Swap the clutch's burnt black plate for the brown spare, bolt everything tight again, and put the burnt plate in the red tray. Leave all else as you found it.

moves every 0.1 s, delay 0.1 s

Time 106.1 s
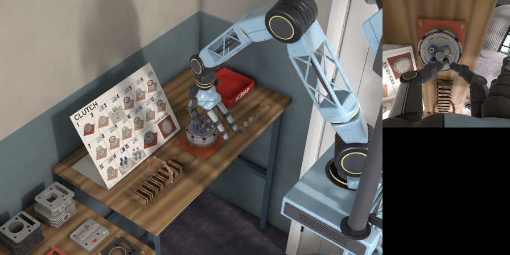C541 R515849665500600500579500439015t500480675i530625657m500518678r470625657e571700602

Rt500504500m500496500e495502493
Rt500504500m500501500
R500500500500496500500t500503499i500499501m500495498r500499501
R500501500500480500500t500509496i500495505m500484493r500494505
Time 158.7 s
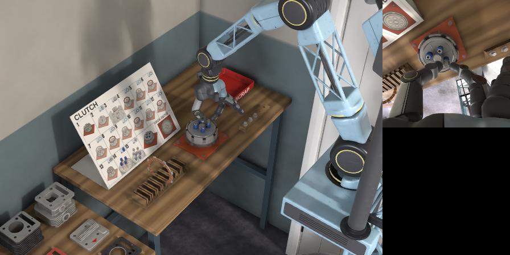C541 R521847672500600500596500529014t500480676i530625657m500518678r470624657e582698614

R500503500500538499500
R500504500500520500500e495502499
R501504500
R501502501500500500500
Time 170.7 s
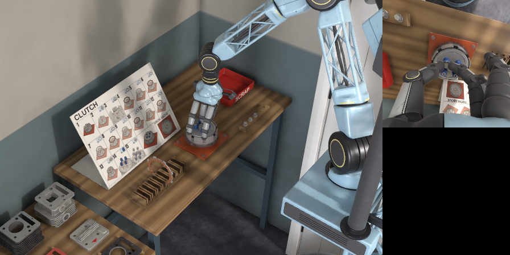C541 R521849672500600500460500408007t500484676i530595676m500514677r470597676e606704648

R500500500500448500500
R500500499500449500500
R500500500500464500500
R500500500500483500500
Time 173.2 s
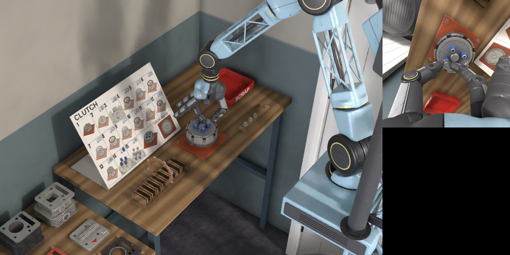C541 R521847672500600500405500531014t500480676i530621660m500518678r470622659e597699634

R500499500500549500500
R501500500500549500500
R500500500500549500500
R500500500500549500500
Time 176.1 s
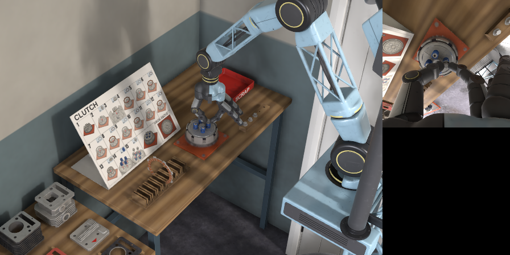C541 R521848672500600500600500496007t500483676i530620661m500514678r470619661e580698613

R500500500500450500500i500492506r500492506
R500500500500451500500i500492506r500492505e512499515
R500500500500451500500i500492505r500492505
R500499500500451500500i500496503r500492505
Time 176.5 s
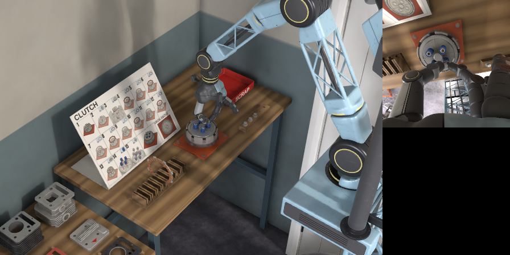C541 R521848672500600500575500566007t500484676i530610669m500514678r470609669e584698618

R500499500500451500500r500492505
R500500500500451500500i500498501r500492505
R500500500500451500500i500501500r500494503
R500499500499451500500
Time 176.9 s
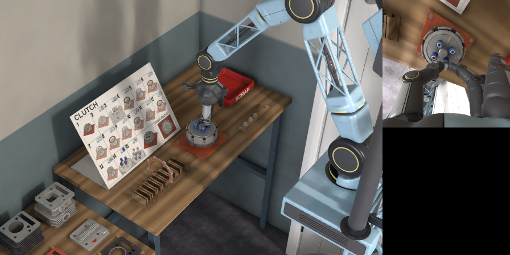C541 R521848672500600501515499599007t500484676i530605672m500514678r470600674e588698623

R500499500499451500500
R500500500500451500500r500498501e513502516
R501499500500451500500
R501499500500451500500
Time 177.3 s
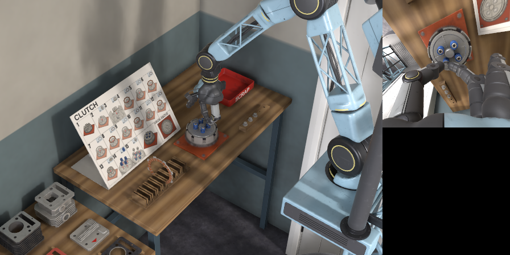C541 R521848672500600501448500585007t500484676i530607671m500514678r470597676e592698629

R500500500499450500500
R500499500500449500500
R500500500500449500500
R500500500500449500500
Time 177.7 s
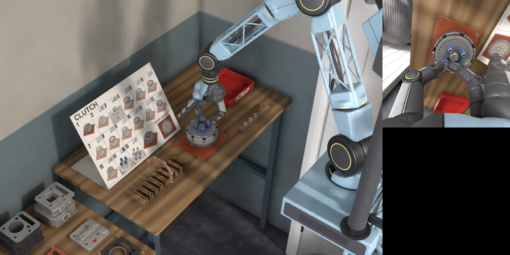C541 R521848672500600500405500530007t500484676i530607671m500514678r470596676e596700635

R500500500500449500500
R500500500500449500500
R501500500500449500500e514507521
R500500500500449500500
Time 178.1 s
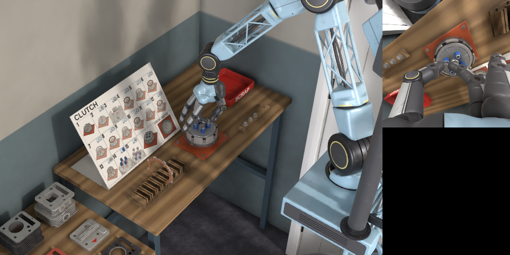C541 R521848672500600500409500459007t500484676i530607671m500514678r470596676e601701641

R500500500500449500500
R500500499500449500500
R500500500500449499500
R500500500500449500500
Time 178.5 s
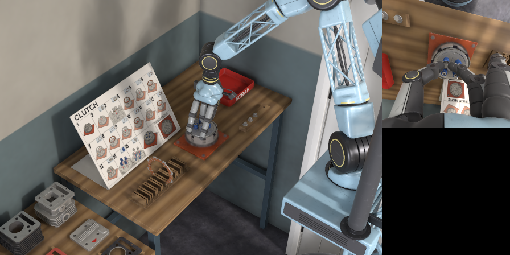C541 R521848671500600500459500409007t500484676i530607671m500514678r470596676e607705650

R500500500500448500500e515513524
R500500500500449500500
R500500500500461500500
R500500500500481500500
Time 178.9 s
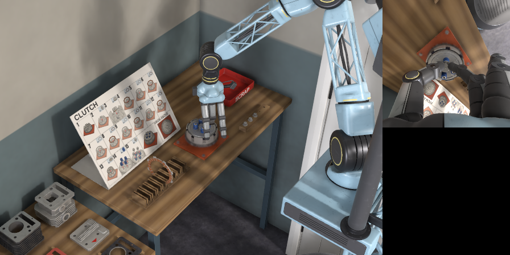C541 R521848671500600500529500404007t500484676i530607671m500514678r470596676e612710659

hold
hold
R500498500t500507498m500490497
R500497500t500502499i500501500m500497499
R500495500t500499500m500501500
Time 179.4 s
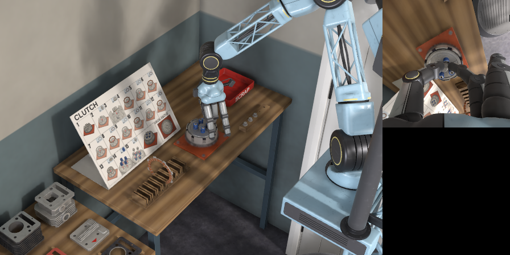C541 R521848671500600499537499407007t500484676i530607671m500514678r470596676e614711661

R500494499501503500500
R500496499500520500500t500499500i500501500
R500499499500539500500t500498500i500498501m500501500
R500500500500550500500t500497500i500508494m500503500r500514492e488488480
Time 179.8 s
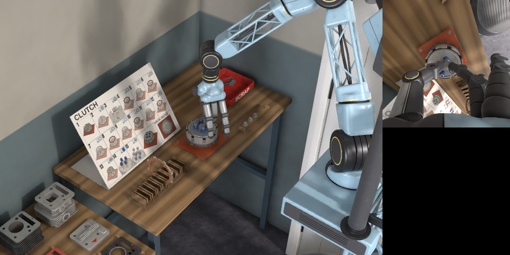C541 R521847671500600500528500404009t500483676i530608670m500515678r470596676e613709659

R500500500500551500500i500507495r500517490
R501500500500551500500i500518486r500517490
R500500500500551500500r500516489
R500499499500551500500i500510492r500513490
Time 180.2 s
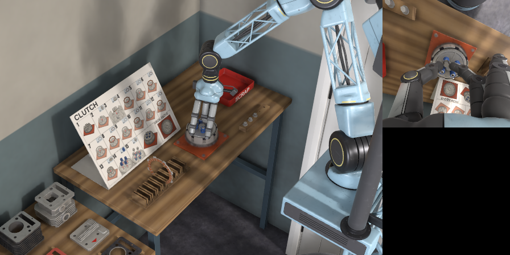C541 R521847672500600500458500409014t500480676i530612668m500517678r470611668e608704650

R500499501500551500500i500505496r500509492
R501499501500551500500
R500499500500551500500i500505496r500504496
R500500500500551500500r500505496
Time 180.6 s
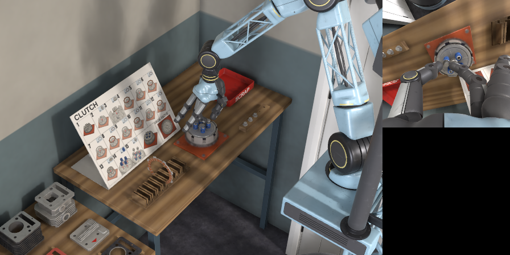C541 R521846672500600500408500460014t500480676i530618663m500518678r470620661e602701642

R500500500500551500500i500505496
R500500500500550500500i500504497e491497487
R500500500500550500500
R500500501500549500500
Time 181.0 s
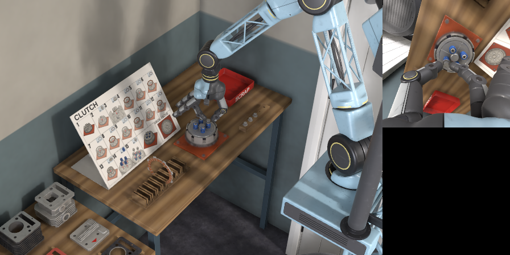C541 R521846672500600500405500531014t500480676i530623658m500518678r470624658e598699635

R500499500500549500500
R500499499500549500500
R500500499500549500500
R500501500500549500500
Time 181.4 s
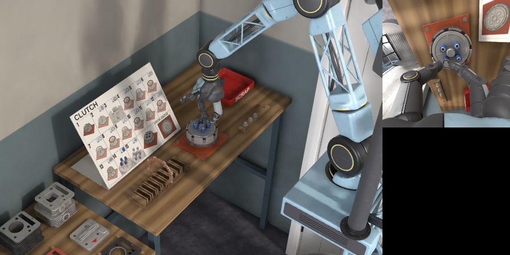C541 R521846672500600500447500585014t500480676i530625657m500518678r470625657e594698629

R500500500500549500500
R500500500500549500500
R500500500500549500500
R500500500500549500500e493499490
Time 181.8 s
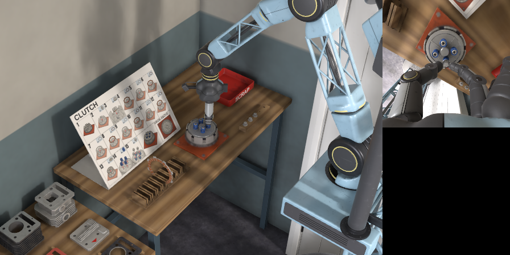C541 R521846672500600500514500599014t500480676i530625657m500518678r470625657e590697624

R500500500500549500500
R501500500500549500500
R500500499500548500500
R500500499500548499500
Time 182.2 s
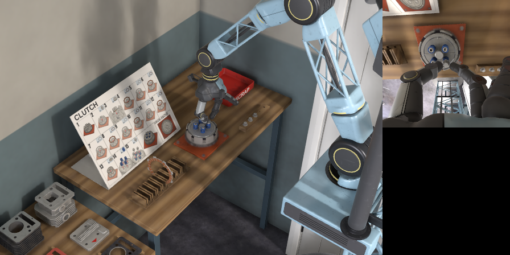C541 R521846672500600500575501567014t500480676i530625657m500518678r470625657e586697619

R500500500500549499500
R500502500500549500500
R500503500500539500500
R500505500500520500500
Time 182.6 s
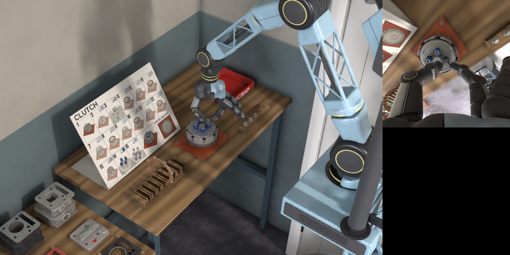C541 R521847672500600500600500504014t500480676i530625657m500518678r470625657e582697614

R500504501
hold
R500500500
hold
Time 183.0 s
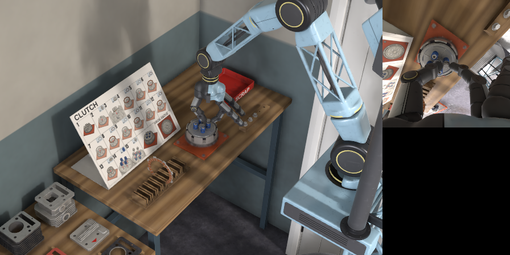C541 R521848672500600500599500486014t500480676i530625657m500518678r470625657e580698613

hold
Rt500502500m500499500
Rt500505500m500495500
hold
Rt500505500m500495500
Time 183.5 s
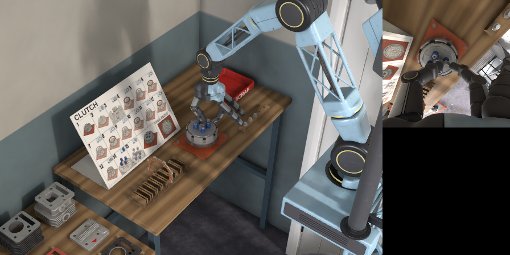C541 R521848672500600500599500486012t500481676i530625657m500517678r470625657e580698613

Rt500501499m500497498
R500501500500497500500t500505497i500496504m500492496r500497502
R500501500500481500500t500508496i500493506m500486494r500493506
R500500500500462500500t500509496i500493506m500486494r500493506e509499512
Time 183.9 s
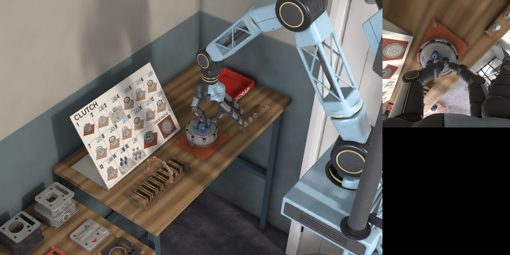C541 R521848672500600500599500490008t500483676i530624658m500515678r470623658e580698613

R500500500501451500500i500492506r500492506
R500500500501449500500i500492506r500492506
R500500500500450500500i500492506m500487495r500492506
R500500500499450500500i500492505r500492505
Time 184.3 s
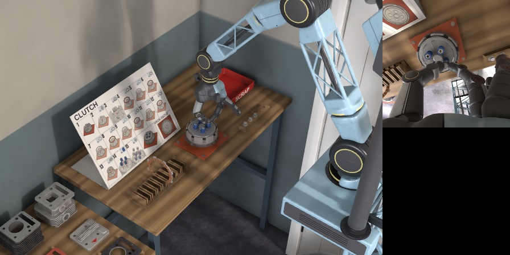C541 R521848672500600501584499554007t500484675i530614666m500514677r470614666e584698618

R500499500500450500500i500492505r500492505
R500499500500449501500i500492505r500492505
R500500500500449500500i500492505r500492505e513501516
R500500500500450500500i500493504r500492504
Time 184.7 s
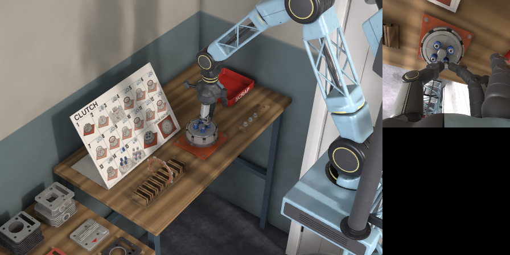C541 R521848672500600500528500596007t500484675i530605672m500514677r470605672e587698623

R500500500500450500500
R500500500499450500500
R500500500499449500500i500498501r500496501
R500500500500449500500
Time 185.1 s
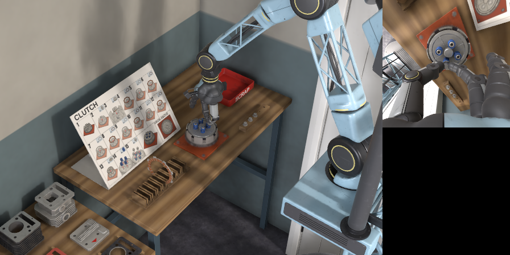C541 R521848672500600500458500591007t500484675i530599675m500514677r470598675e592698629

R500499500500450500500
R500500500500450500500
R500500500500450500500
R500499500500449500500e513504519
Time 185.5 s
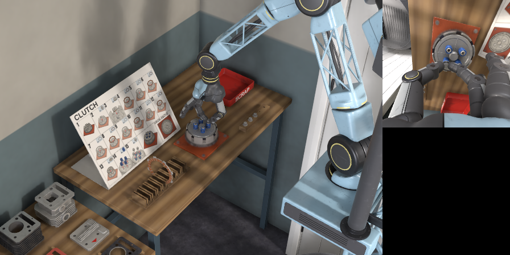C541 R521848672500600500409500541007t500484675i530598675m500514677r470594676e596699634

R500500500500450500500
R500500500500450500500
R500500500500450500500
R500500500500449499500
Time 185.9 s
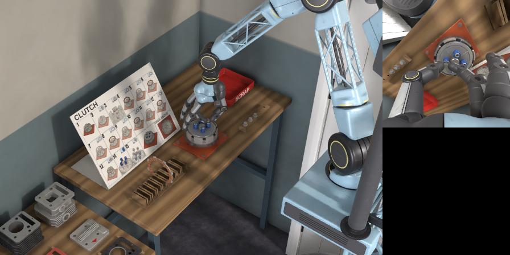C541 R521848672500600500404500471007t500484675i530598675m500514677r470594676e601701641

R501500500500448500500
R500500499500448500500e515510522
R501500500500448500500
R500500500500447500500
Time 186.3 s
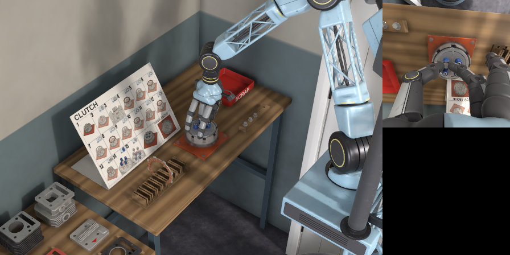C541 R521848671500600500448500414007t500484675i530598675m500514677r470594676e606704649

R500500499500447500500
R500500500500448500500
R500500500500448500500
R500500500500449500500e515518526
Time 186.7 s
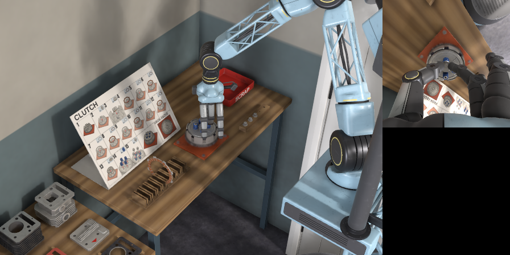C541 R521848671500600500520500402007t500484675i530598675m500514677r470594676e612709658

R500500500501454500500
R500499500500471500500
R500497499500489500500
R500495500
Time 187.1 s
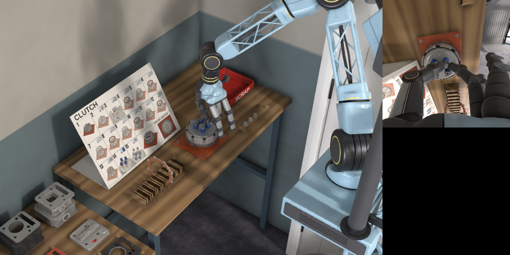C541 R521848671500600500567500426007t500484675i530598675m500514677r470594676e617715667

R500494500
R500494500
R500494500
R500492500500501500500
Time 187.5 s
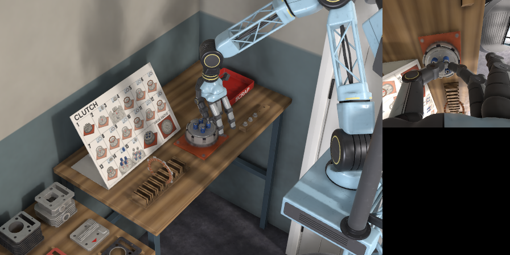C541 R521846671500600500567500426007t500484675i530598675m500514677r470594676e618715666

R501489500500504500500
R504487502500511500500
R507487505500521500500
R512490509500534500500
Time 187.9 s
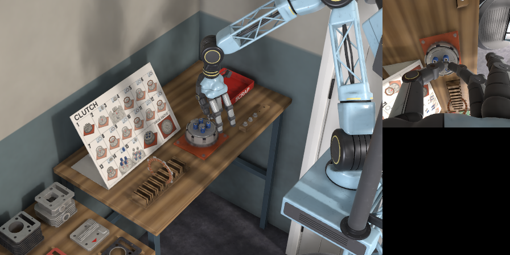C541 R522841672500600500559500419007t500484675i530598675m500514677r470594676e619712663

R516493512500544500500
R520496515500550500500e503483477
R522498517500552500500
R524500518499553500500
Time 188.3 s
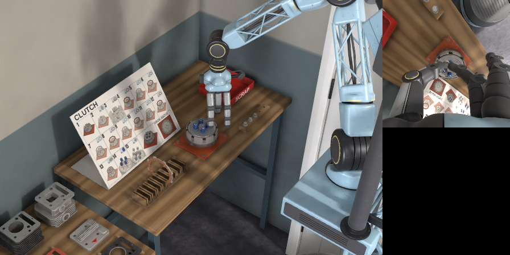C541 R528839677500600500500500400007t500484675i530598675m500514677r470594676e621705654

R524500517500553500500
R524500518500553500500
R524499518500553500500
R524500518500553500500
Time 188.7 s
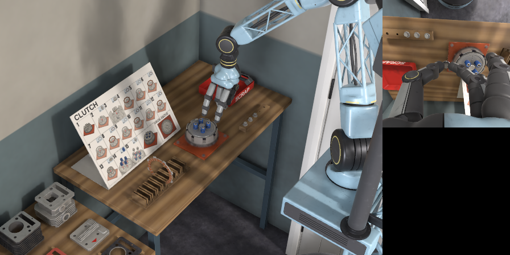C541 R538839684500600500432500427007t500484675i530598675m500514677r470594676e621699645

R524500517500553499500
R524500517500553499500
R524500517500553500500e500495490
R523500517500553500500
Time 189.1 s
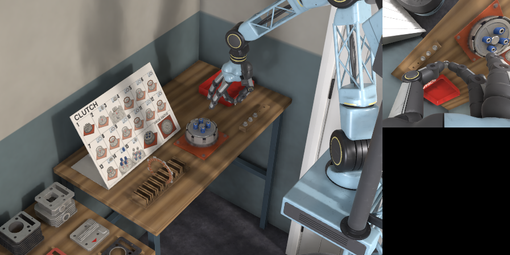C541 R548839691500600500400500494007t500484675i530598675m500514677r470594676e619696638

R523501517500554500500
R521504516500554500500
R519507514500553500500
R517511512500552500500
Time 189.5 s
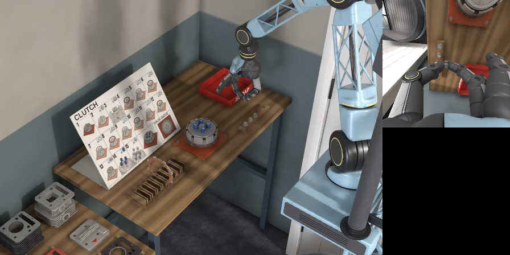C541 R557840698500600500424500565007t500484675i530598675m500514677r470594676e618694635

R514514511500551500500
R513515509500551499500
R512515509500551499500e490504505
R512516509501551500500
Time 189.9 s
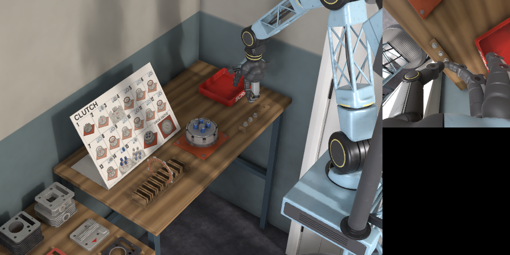C541 R563845702500600499486501599007t500484675i530598675m500514677r470594676e614695636

R513517510501552500500
R513516510500553500500
R513516510500554500500
R514516510501554500500
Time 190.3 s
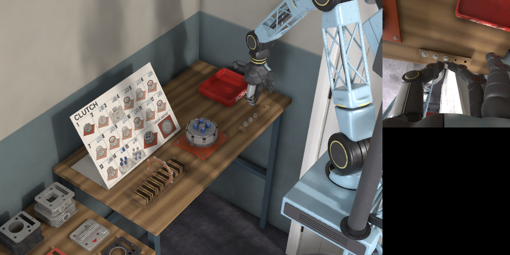C541 R568852706500600500557500582007t500484675i530598675m500514677r470594676e609697638

R514517509501553500500
R512515509500548500500
R510513508500542500500
R507510506500531500500e491505505
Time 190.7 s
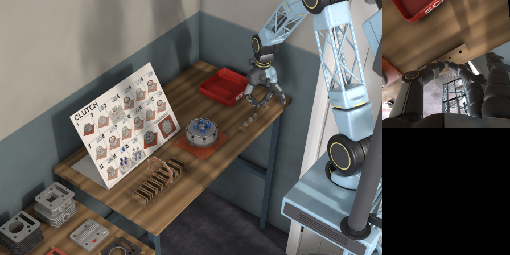C541 R574858710500600500597500524007t500484675i530598675m500514677r470594676e602700640

R505506503501520499500e495503503
R503502502501510499500e498501501
R501501500
R500500500500500500500
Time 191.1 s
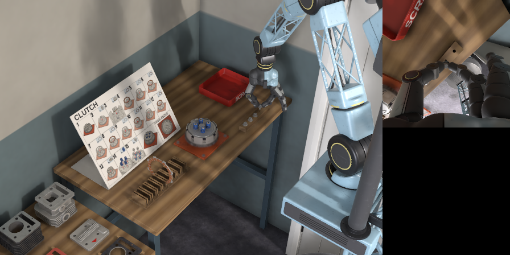C541 R575861711500600501600500498007t500484675i530598675m500514677r470594676e599702642

hold
hold
R499502499500500499500
R499504499500500498500
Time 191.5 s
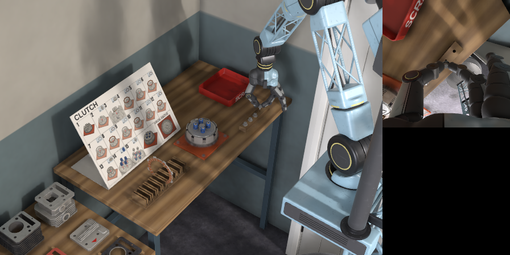C541 R576861711500600500600500499007t500484675i530598675m500514677r470594676e599702642

R500506500500500497500
R500507500
R500507500500500498500
R500507500
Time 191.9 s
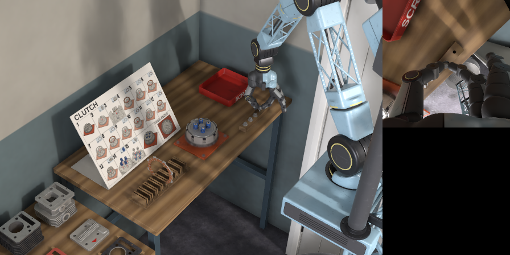C541 R575863711504600500600496499007t500484675i530598675m500514677r470594676e597703643

R500506500500500500500
R500506500
hold
hold
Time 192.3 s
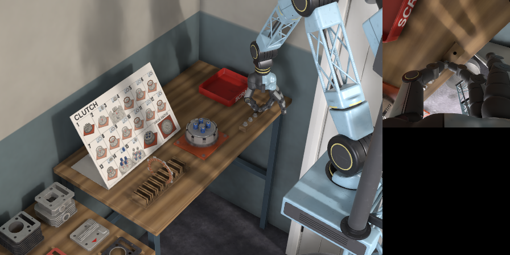C541 R576866711504600500600496499007t500484675i530598675m500514677r470594676e595705644

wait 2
Rt500504499m500493498
Rt500499500m500499500
Rm500501500
Rt500499500
R500499500t500499500m500501500
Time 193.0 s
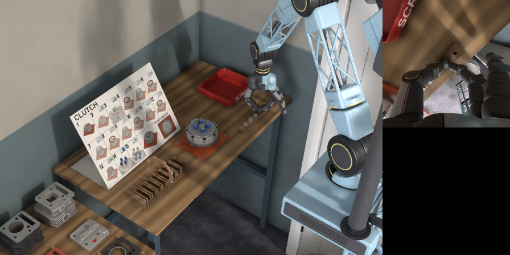C541 R575866711504600500600496499009t500483675i530598675m500515678r470594676e595705644

R500497500t500498500i500502499m500501500r500502499
R500493500t500498500m500502500
R500488500m500502499
R500482500i500511493r500512494
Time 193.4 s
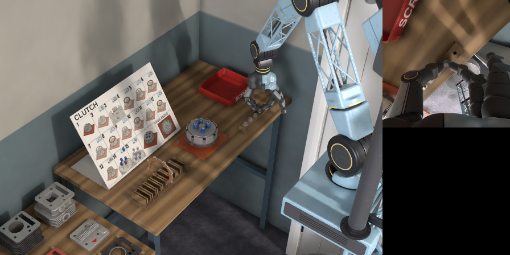C541 R575865711504600500600496499012t500481675i530599675m500517678r470595675e596704643

R500478500t500499500i500515490m500501500r500516491
R500476500t500499500i500516490r500521487
R500477500i500515489m500501501
R500482500t500499500i500511491r500510493
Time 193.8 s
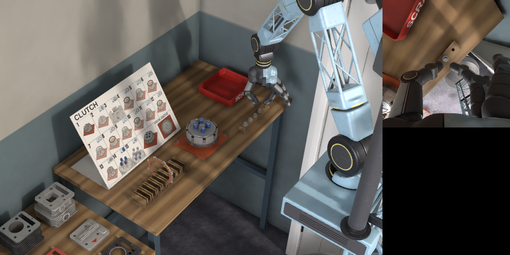C541 R576856711504600500600496498015t500480675i530612667m500518678r470610667e598700638

R500488499i500506494r500507495
Ri500503497r500505496
R500498500i500506494r500505496
hold
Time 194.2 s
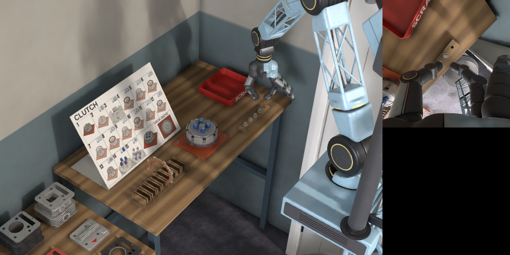C541 R575851711504600500600496499016t500479675i530618663m500519678r470621660e600698635

hold
Rt500496502m500503501
Rt500480506m500520505
Rt500458508m500546506
Rt500440502m500562500
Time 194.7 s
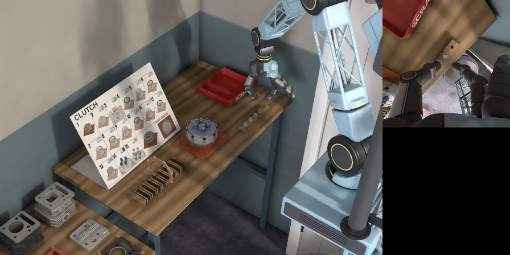C541 R575851711504600500600496499035t500471679i530619662m500529681r470624657e600698635

Rt500446496m500553495
Rt500463493m500532493
Rt500478493
hold
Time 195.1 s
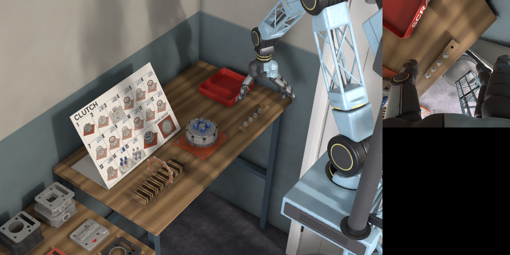C541 R575851711504600500600496499150t500414679i530619662m500588679r470624657e600698635

hold
R499499499500498500500t500502499m500497500
R498497498500496500500t500507500m500494500
R495493496500492500500t500510500m500491500
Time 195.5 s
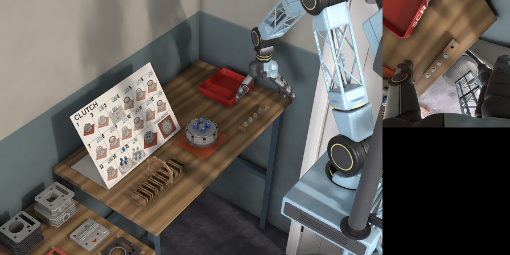C541 R575851711504600500600496500152t500409676i530619662m500588679r470624657e600698635

R493490495500489500500t500510499m500490499
R490488493500485500500t500509499m500489499
R489488492500483500500t500508499m500489499
R487488490499482501500t500507500m500490500
